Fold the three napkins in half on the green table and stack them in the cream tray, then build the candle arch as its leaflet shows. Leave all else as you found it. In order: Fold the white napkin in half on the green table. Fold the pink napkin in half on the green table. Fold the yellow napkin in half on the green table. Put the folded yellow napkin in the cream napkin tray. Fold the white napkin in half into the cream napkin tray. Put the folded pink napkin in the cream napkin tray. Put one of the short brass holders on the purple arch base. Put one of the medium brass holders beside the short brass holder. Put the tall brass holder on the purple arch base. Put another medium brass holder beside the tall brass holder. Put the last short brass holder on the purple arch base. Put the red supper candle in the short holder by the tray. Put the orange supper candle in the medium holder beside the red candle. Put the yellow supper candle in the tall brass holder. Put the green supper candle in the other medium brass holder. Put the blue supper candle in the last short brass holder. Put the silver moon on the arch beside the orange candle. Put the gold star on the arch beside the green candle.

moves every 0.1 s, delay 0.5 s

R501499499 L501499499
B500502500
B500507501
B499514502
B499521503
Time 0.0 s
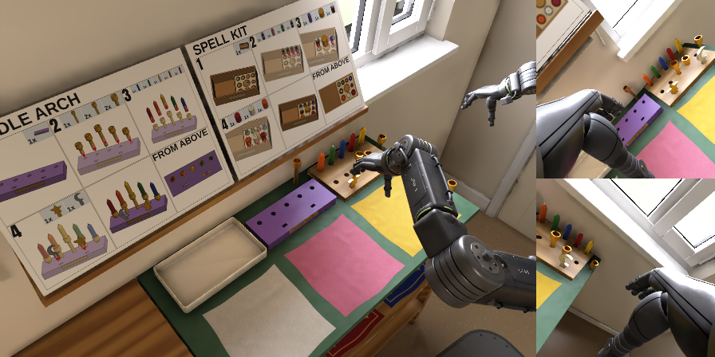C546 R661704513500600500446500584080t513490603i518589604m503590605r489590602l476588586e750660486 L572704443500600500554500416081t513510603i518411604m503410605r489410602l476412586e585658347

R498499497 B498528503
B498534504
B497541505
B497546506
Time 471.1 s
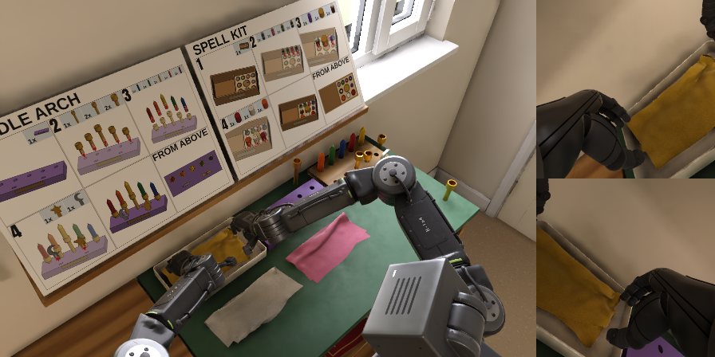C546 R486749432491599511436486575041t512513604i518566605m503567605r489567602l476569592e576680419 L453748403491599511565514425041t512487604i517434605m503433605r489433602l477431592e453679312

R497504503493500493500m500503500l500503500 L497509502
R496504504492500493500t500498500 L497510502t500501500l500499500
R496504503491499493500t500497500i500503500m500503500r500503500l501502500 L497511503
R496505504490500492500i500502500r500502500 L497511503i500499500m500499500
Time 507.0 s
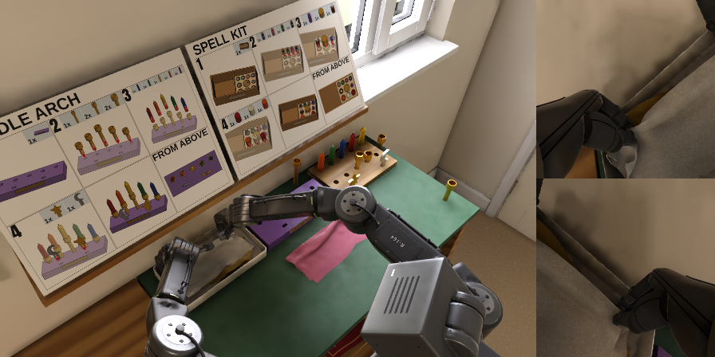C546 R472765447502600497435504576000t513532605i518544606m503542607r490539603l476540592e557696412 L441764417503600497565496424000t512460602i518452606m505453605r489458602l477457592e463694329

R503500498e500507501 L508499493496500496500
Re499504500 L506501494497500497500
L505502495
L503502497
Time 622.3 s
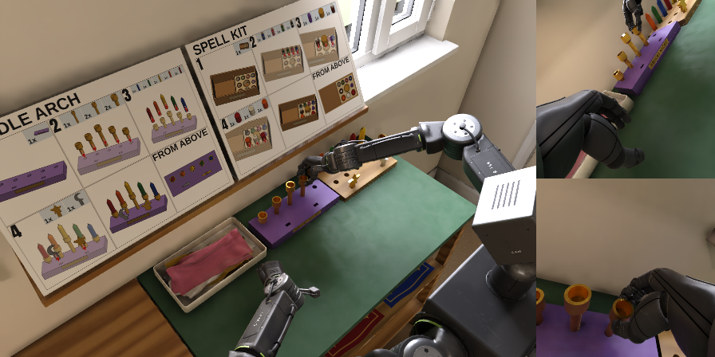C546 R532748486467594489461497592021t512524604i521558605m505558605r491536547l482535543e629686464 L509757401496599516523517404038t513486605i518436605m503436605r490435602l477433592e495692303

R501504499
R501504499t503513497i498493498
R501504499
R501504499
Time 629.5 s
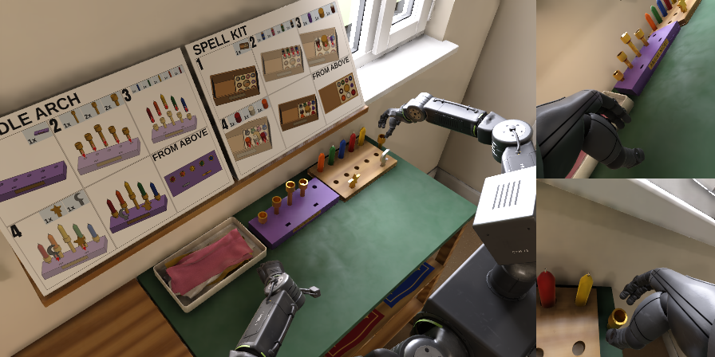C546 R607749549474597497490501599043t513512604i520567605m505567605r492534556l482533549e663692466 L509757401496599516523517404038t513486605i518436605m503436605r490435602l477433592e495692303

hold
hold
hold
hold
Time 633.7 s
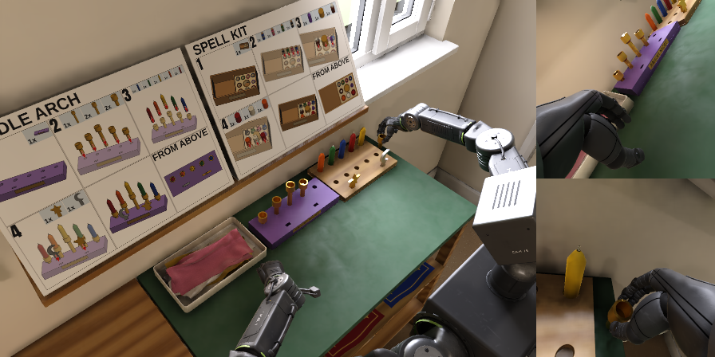C546 R608762553474597497490500600023t513522604i520558605m505557605r492534554l482533549e657700467 L509757401496599516523517404038t513486605i518436605m503436605r490435602l477433592e495692303

Rm500496499r500500498l500500498
hold
Rr500501498l500501498
hold
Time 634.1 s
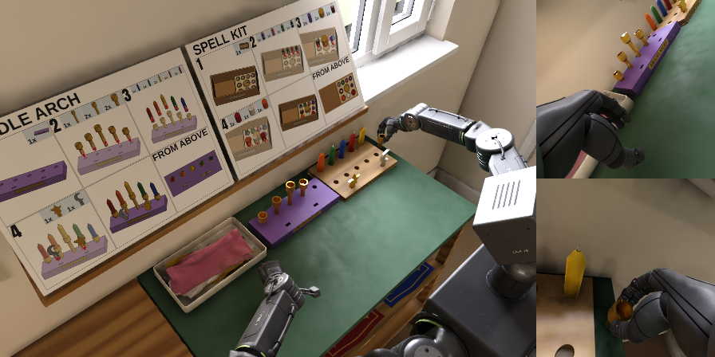C546 R608762553474597497490500600022t513523604i520557605m505557605r492533552l483533546e657700467 L509757401496599516523517404038t513486605i518436605m503436605r490435602l477433592e495692303

hold
R501495498
R501490498r499501499l500501499
R501487497
R501486497
R502486497
R501485497
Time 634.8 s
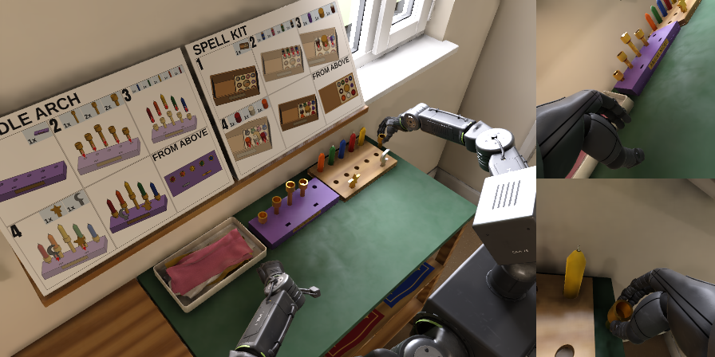C546 R608762553474597498490500600022t513522604i520557606m505557605r492534548l482534543e657700467 L509757401496599516523517404038t513486605i518436605m503436605r490435602l477433592e495692303

R499483491
R495481485
R492480480m500496498r500501499e513481497
R490481478e512483497
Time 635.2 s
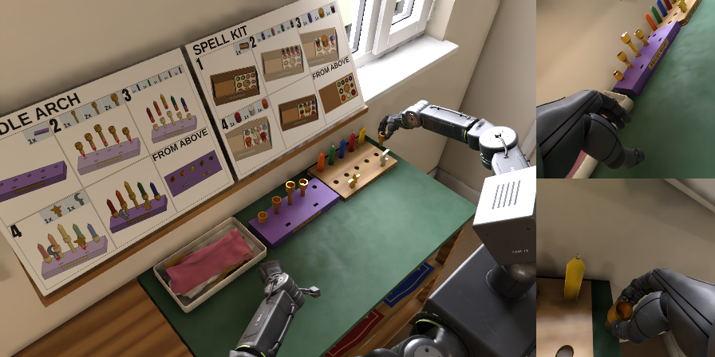C546 R608758552474597498490500600022t513522604i520557606m505557605r491535547l482535542e659698467 L509757401496599516523517404038t513486605i518436605m503436605r490435602l477433592e495692303

R487484477
R484488476499499500500
R480491475t501512497i499493498m500495498
R478493474499498500500t501514496i499492498m500494498
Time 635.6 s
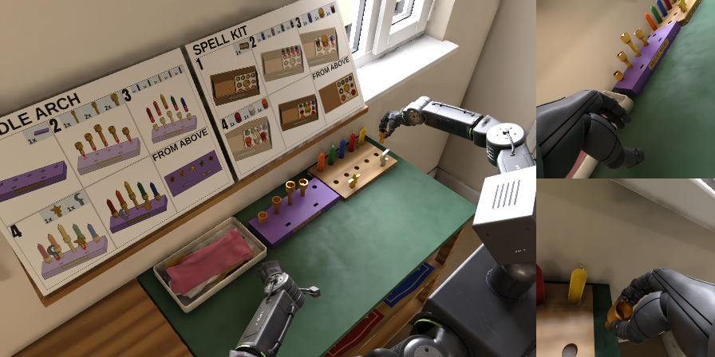C546 R607753550474597498490500600022t513522604i520557606m505557605r491535547l482535542e662695466 L509757401496599516523517404038t513486605i518436605m503436605r490435602l477433592e495692303

R476494473
R474494472500498500500
R472495471500498500500t501509498i499495499m500497499e492492501
R471496471500497500500
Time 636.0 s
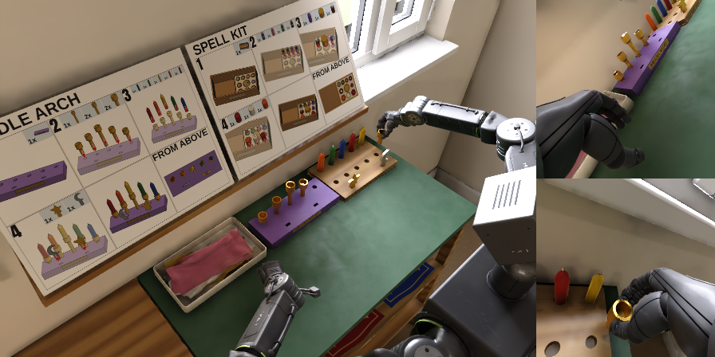C546 R602748542474597498490500599022t513522604i520557606m505556605r491536547l482535542e666690465 L509757401496599516523517404038t513486605i518436605m503436605r490435602l477433592e495692303

R470497471500496500500
R469499471500495500500m500496499
R468499471500495500500
R468500470500494500500
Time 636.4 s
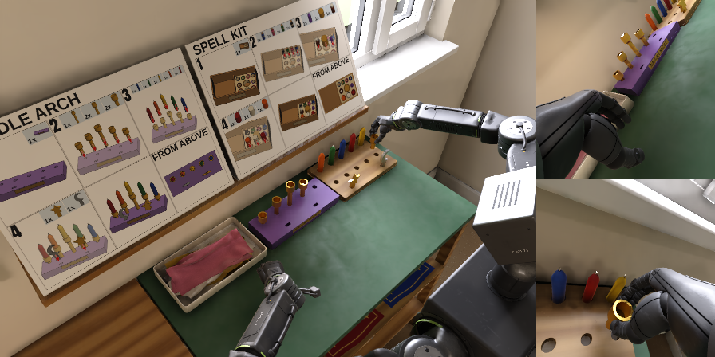C546 R594746534475597497488500599021t513523604i520557605m505556605r491536547l482535542e666688465 L509757401496599516523517404038t513486605i518436605m503436605r490435602l477433592e495692303

R468500471500494499500e480494502
R468501471500494499500
R468500472500495499500
R469501472500495500500
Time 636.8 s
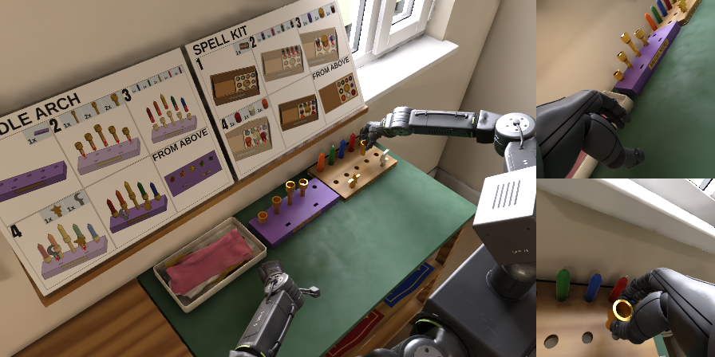C546 R584746525475597496484500599022t513522604i520557606m505557605r491536547l482535542e664686465 L509757401496599516523517404038t513486605i518436605m503436605r490435602l477433592e495692303

R469501473500494500500
R470502475500494500500
R470503477500494500500e475499500
R470504480500493500500e475498499
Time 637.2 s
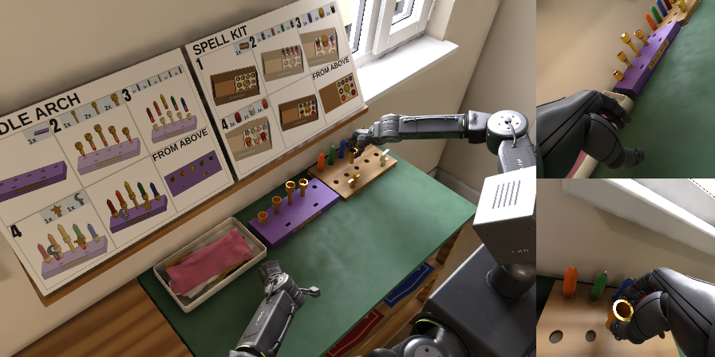C546 R573746515476597495477500597022t513522604i520557606m505557605r491536547l482535542e658684466 L509757401496599516523517404038t513486605i518436605m503436605r490435602l477433592e495692303

R471505482500493500500
R472505483500493500500
R473505484500494500500
R474506485501494500500
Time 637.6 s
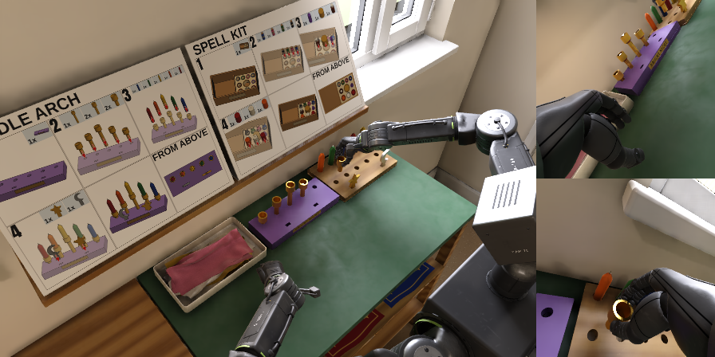C546 R562747506477597493471500596022t513522604i520557606m505557605r491536547l482535542e651684467 L509757401496599516523517404038t513486605i518436605m503436605r490435602l477433592e495692303

R475506485501494500500
R477505486501494500500
R484503490
hold
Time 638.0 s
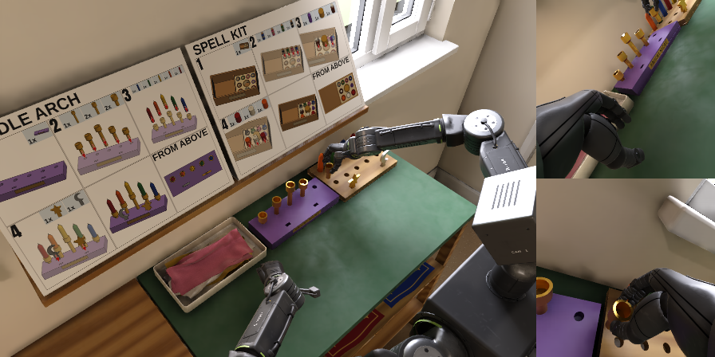C546 R551749500478597491463500593022t513522604i520557606m505557605r491536547l482535542e641684466 L509757401496599516523517404038t513486605i518436605m503436605r490435602l477433592e495692303

hold
hold
R501499499
hold
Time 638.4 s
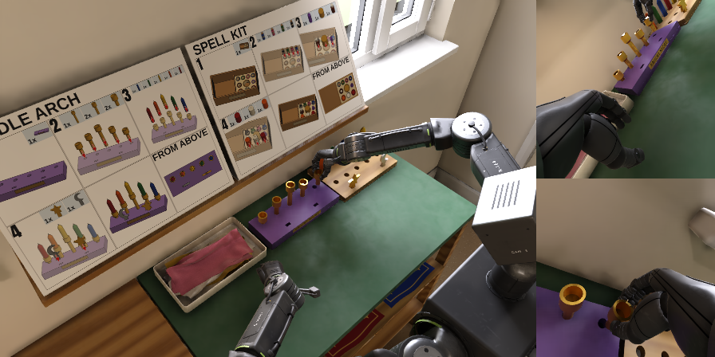C546 R544751496479597491458500591022t513522604i520557606m505557605r491536547l482535542e636685466 L509757401496599516523517404038t513486605i518436605m503436605r490435602l477433592e495692303

hold
hold
R502500500
hold
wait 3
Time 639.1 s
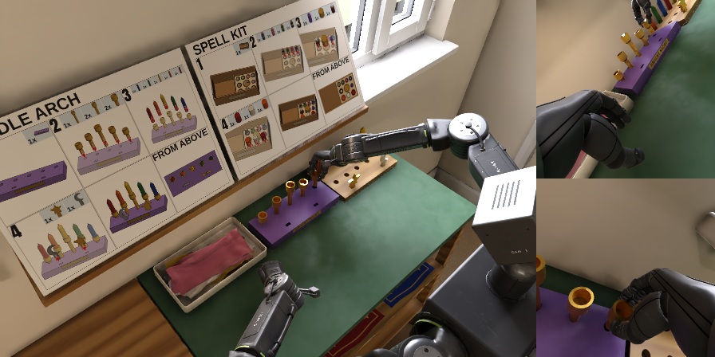C546 R542751495479597491457499590022t513522604i520557606m505557605r491536547l482535542e634686465 L509757401496599516523517404038t513486605i518436605m503436605r490435602l477433592e495692303

hold
R501501500
R501502500
R501503500501500501500
R502503499
R502503499501500501500
R502503499
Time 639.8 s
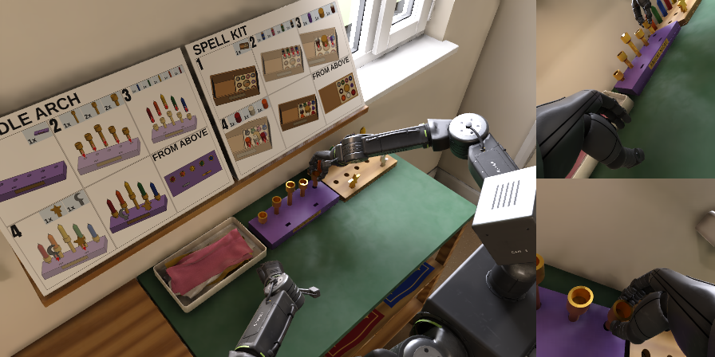C546 R543751495479597491457499590022t513522604i520557606m505557605r491536547l482535542e634686465 L509757401496599516523517404038t513486605i518436605m503436605r490435602l477433592e495692303

R501503500
R501503500
R501504500
R501504499
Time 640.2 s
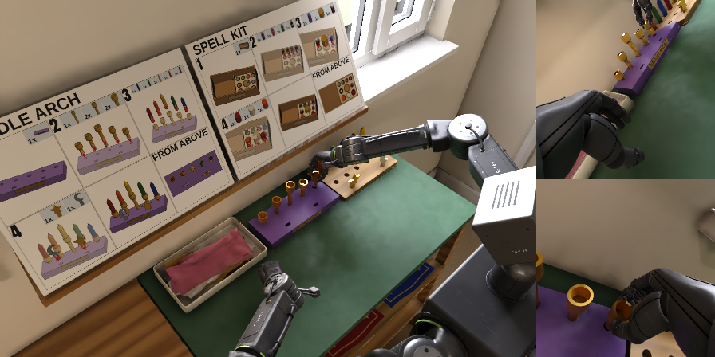C546 R543753495478597491457498590022t513522604i520557606m505557605r491536547l482535542e634687466 L509757401496599516523517404038t513486605i518436605m503436605r490435602l477433592e495692303

R501504499
R501504499e496499499
R501504499e496499499
R501504499
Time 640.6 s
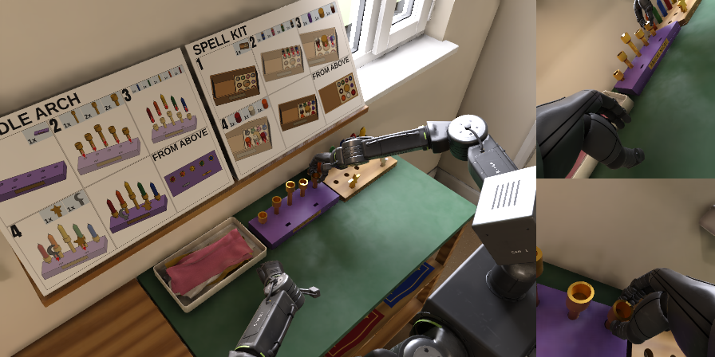C546 R543754496478597492457498590022t513522604i520557606m505557605r491536547l482535542e634687466 L509757401496599516523517404038t513486605i518436605m503436605r490435602l477433592e495692303

R501504500
R501504500
R501504500
R501504499
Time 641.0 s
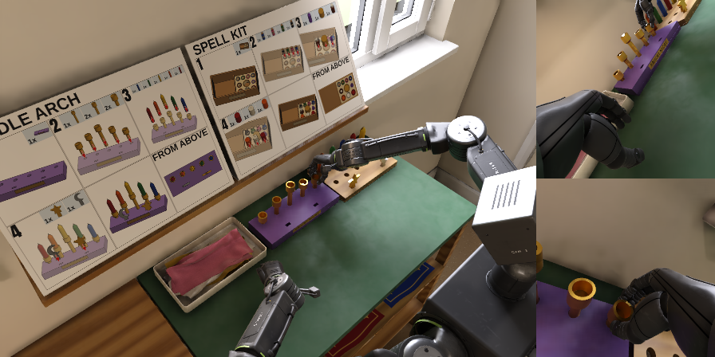C546 R543756495478597492457498590022t513522604i520557606m505557605r491536547l482535542e634688466 L509757401496599516523517404038t513486605i518436605m503436605r490435602l477433592e495692303

R502504499
R502504499
R502504500
R501504500
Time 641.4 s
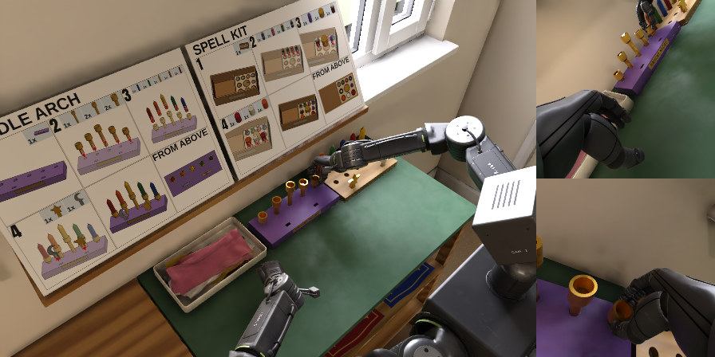C546 R543757496478597492457498590022t513522604i520557606m505557605r491536547l482535542e633688465 L509757401496599516523517404038t513486605i518436605m503436605r490435602l477433592e495692303

R501505500i500494498
R501499499t501511498i500493498m499495499
hold
R501498500
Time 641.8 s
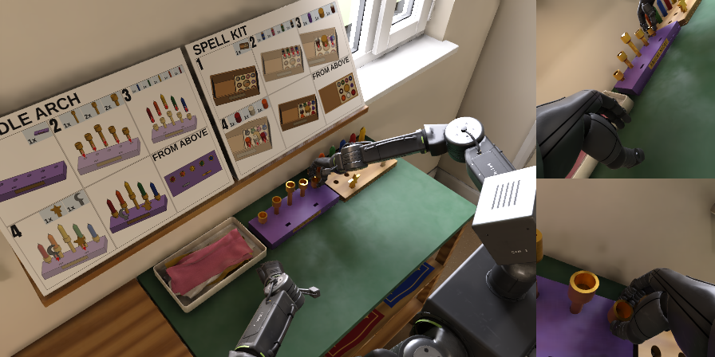C546 R543759495478597492457498590022t513522604i520557606m505557605r491536547l482535542e633689466 L509757401496599516523517404038t513486605i518436605m503436605r490435602l477433592e495692303

Rm500496498
hold
hold
Rt500506498i499497499m500498499
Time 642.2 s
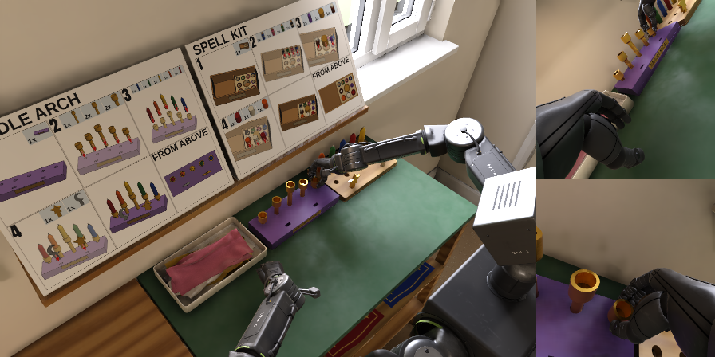C546 R543759495478597492457498590021t513522604i521557605m505556605r491536547l482535542e633690466 L509757401496599516523517404038t513486605i518436605m503436605r490435602l477433592e495692303

Rt500499500i500499500m500500501
Ri500501500m500501500
Rt500499500i500502500m500502500
Rt500498500i500503500m500502500
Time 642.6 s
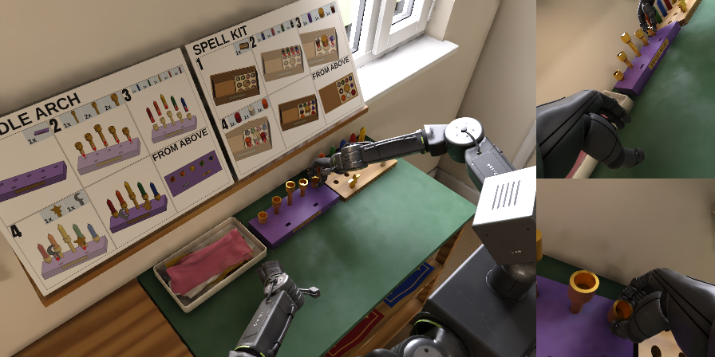C546 R543759496478597492457498590021t513522605i521557605m504556605r491536547l482535542e633690466 L509757401496599516523517404038t513486605i518436605m503436605r490435602l477433592e495692303

Rm500502500
Rt500498500i500501500r500499501l500499501
Rr500497503l500499503
Rt500496500i499503500m501504500r500499505l501498504
Rt500497500r500500504l501499504
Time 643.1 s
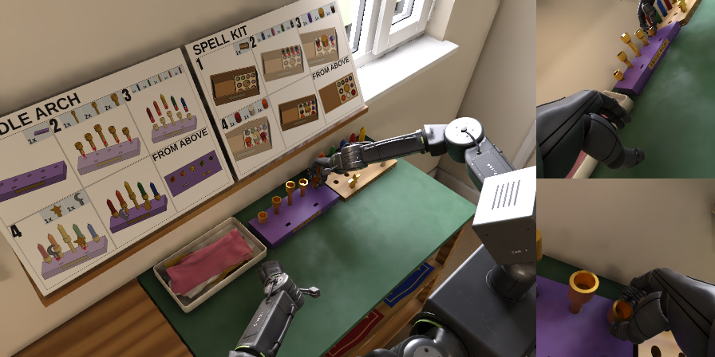C546 R543759496478597492457498590026t513520605i521559605m504558605r491536547l482535542e633689466 L509757401496599516523517404038t513486605i518436605m503436605r490435602l477433592e495692303

Rr500500502
Rr500501503
Rt500497500i500503500m500503500l500500501
Rr500500502l500500501
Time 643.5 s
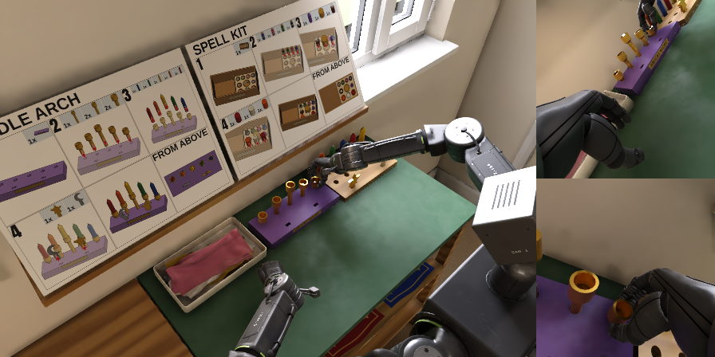C546 R543759496478597492457498590029t513518605i521560605m504560605r491534549l482534544e633689466 L509757401496599516523517404038t513486605i518436605m503436605r490435602l477433592e495692303

Ri500502500l500500501
Rr500500501l500500501
Rt500498500i500501500m500502500r500500501l500500501
R502497500l500500501
R502496500i500501500m500501500
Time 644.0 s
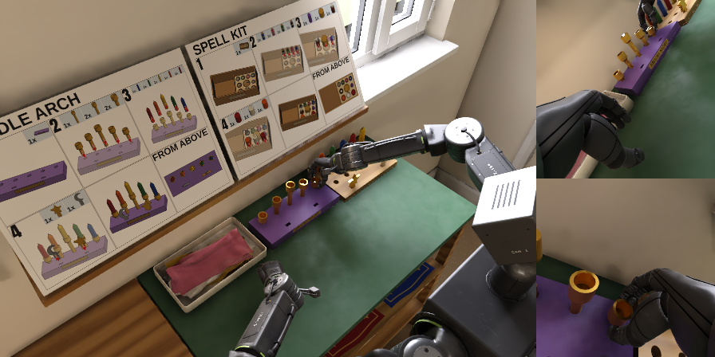C546 R543759496478597492457498590036t513515605i520564605m505564605r492535553l482533548e633689466 L509757401496599516523517404038t513486605i518436605m503436605r490435602l477433592e495692303

hold
R501498499l501500501
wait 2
R502493499
R504487500
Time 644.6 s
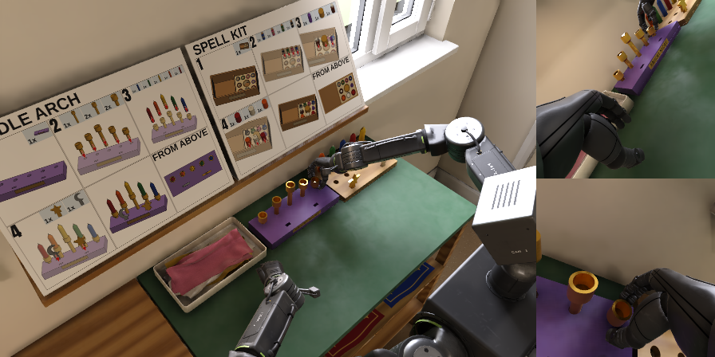C546 R543758496478597492457498590042t513512605i520567605m505567605r492534555l482533549e633689466 L509757401496599516523517404038t513486605i518436605m503436605r490435602l477433592e495692303

R505482500
R506481501
R509482502499503502500
R512485503498506504500t500501500
R515488504497509506500m500499500
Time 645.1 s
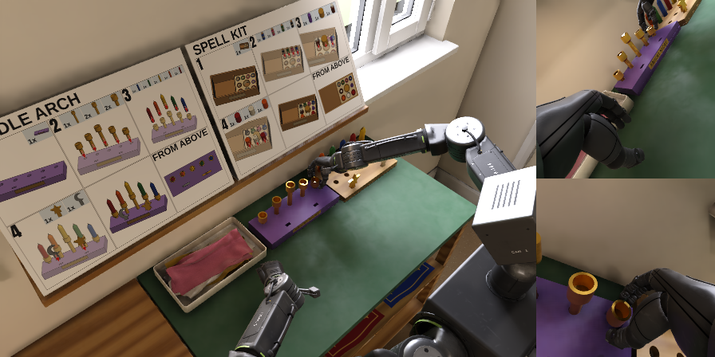C546 R543758496478597492457498590042t513512605i520567605m505567605r492534555l482533550e633689466 L509757401496599516523517404038t513486605i518436605m503436605r490435602l477433592e495692303

R516488504497510506500m500500501
R516488504497510506500i500499500m500499500e516495501
R517488504497511506500i500499500
R517490505497511506500t500501500
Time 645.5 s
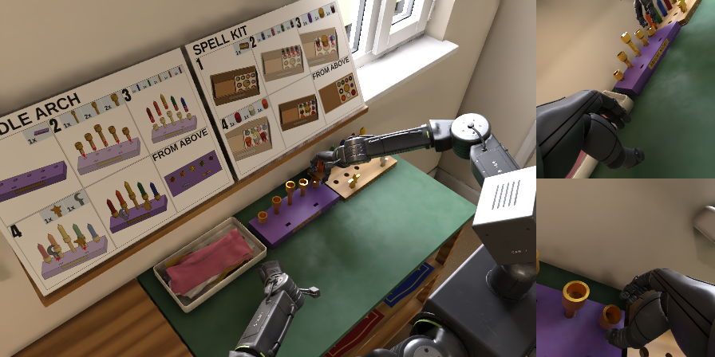C546 R545752496478597492457498590042t513512605i520567605m505567605r492534555l482533550e636686466 L509757401496599516523517404038t513486605i518436605m503436605r490435602l477433592e495692303

R517491506498511507500
R517492508498512507500t500505500i500498500m500498500l500500499
R517494508499512506500t500501500i500499500l500499500
R517495509500513506500t500505500i500497500m500498500
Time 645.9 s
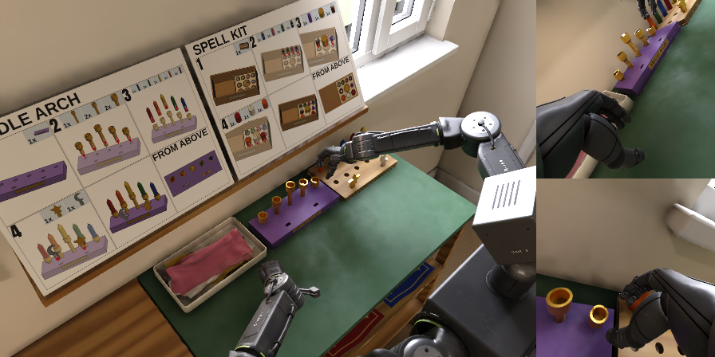C546 R550747498469595491469499595041t513512605i520566605m505567605r492534555l482533550e644685467 L509757401496599516523517404038t513486605i518436605m503436605r490435602l477433592e495692303

R517496510501514506500t500501500i500499500m499500500
R517497511501514507500t500499500m500500501
R518497511501515507500t500498500m500499500
R518497511500515507500l500501500
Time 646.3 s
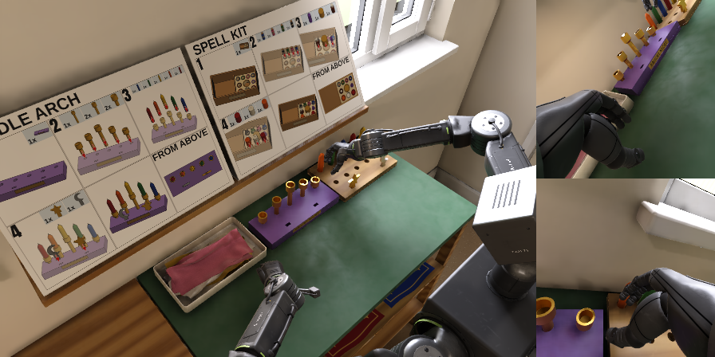C546 R554745500462592493480499598039t513514605i520565605m505566605r492534555l482533550e649685467 L509757401496599516523517404038t513486605i518436605m503436605r490435602l477433592e495692303

R519497511500515507500t500501500i500499500e511501499
R518497511501515508500t500501500
R519496512501516508500
R518497511501516508500m500499500
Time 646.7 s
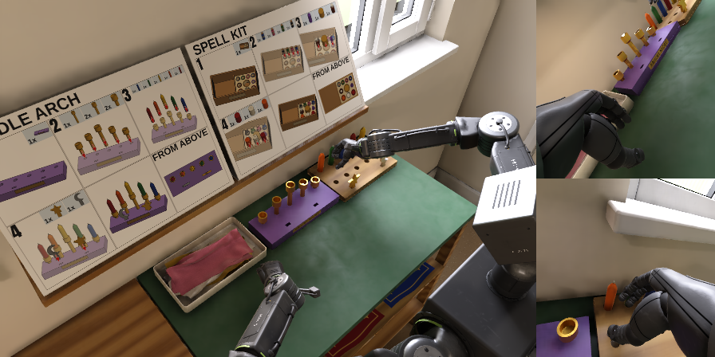C546 R560743503455589500496498600035t513516605i520564605m505564605r492534555l482532550e653686467 L509757401496599516523517404038t513486605i518436605m503436605r490435602l477433592e495692303

R519497512501516507500m501500500
R518498512501516507500t500501500i500499500m500499500
R517498513502516507500m500500501
R517499514502515506500t500506499i500498500m500498500l500500499
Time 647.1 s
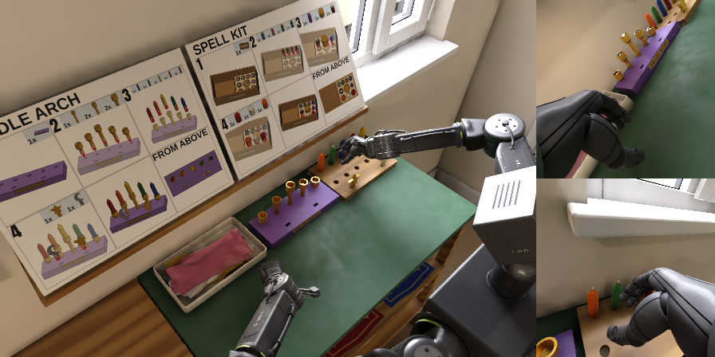C546 R566742508447584510515498599035t513516605i520563605m505563605r492534555l482533550e659687466 L509757401496599516523517404038t513486605i518436605m503436605r490435602l477433592e495692303

R516500515503515506500t500501500i500499500m500499500l500499500
R515500516503515505500e499502500
R515501516504515505500m500499500e495502501
R514501515504515505500
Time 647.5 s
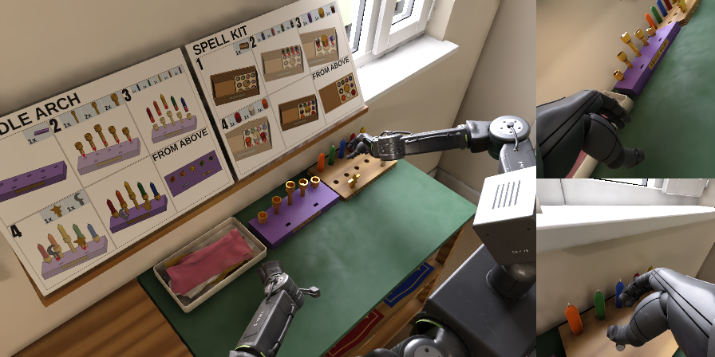C546 R572741513443579521534499594034t513516605i520562605m505563605r492534555l482533550e661689466 L509757401496599516523517404038t513486605i518436605m503436605r490435602l477433592e495692303

R514501514504514505500t500501500l500501500
R513501514503513505500t500501500i500499500
R513501514503513504500
R512501514503513504500
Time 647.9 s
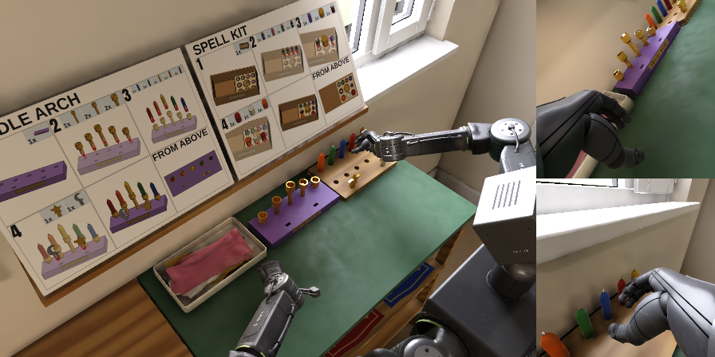C546 R577741518442575533549500587031t513518605i520561605m505562605r492534555l482532550e662691466 L509757401496599516523517404038t513486605i518436605m503436605r490435602l477433592e495692303

R510502513503512504500
R507505514504512504500
R504508516504511504500
R501512517504511504500
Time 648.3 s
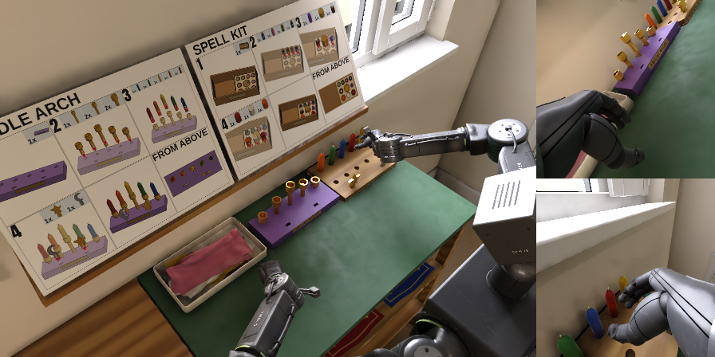C546 R581742523444570544561499579030t513518605i520561605m505561605r492534555l482533550e661692466 L509757401496599516523517404038t513486605i518436605m503436605r490435602l477433592e495692303

R498514517504510503500
R498511512503507502500
R499505506502504501500
hold
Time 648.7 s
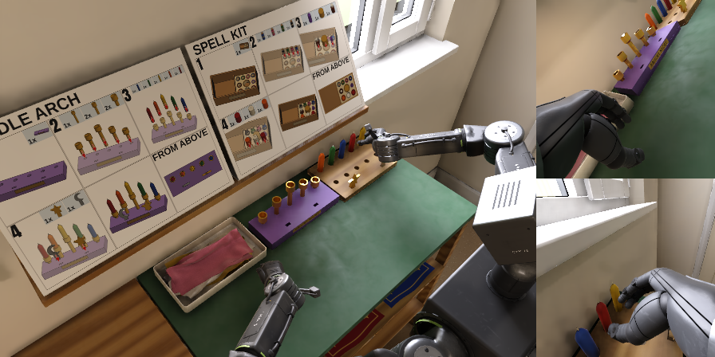C546 R585743529448566555573500568029t513518605i520560605m505561605r492534555l482533550e658694467 L509757401496599516523517404038t513486605i518436605m503436605r490435602l477433592e495692303

hold
hold
hold
R499501501
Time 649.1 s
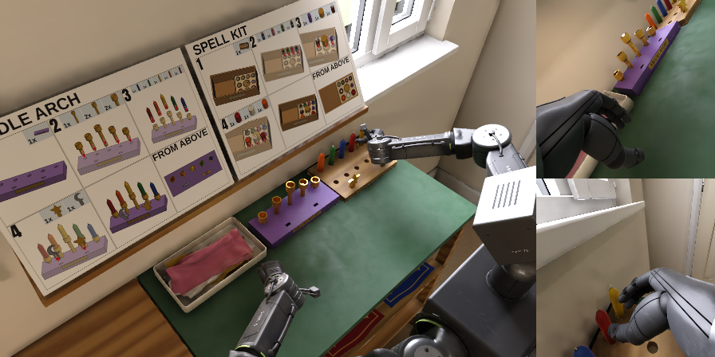C546 R584747535452562562579500561029t513518605i520560605m505561605r492534555l482533550e653697467 L509757401496599516523517404038t513486605i518436605m503436605r490435602l477433592e495692303

R497503503m500499500e493500500
R496504505e490500500
R496504505
R496504505
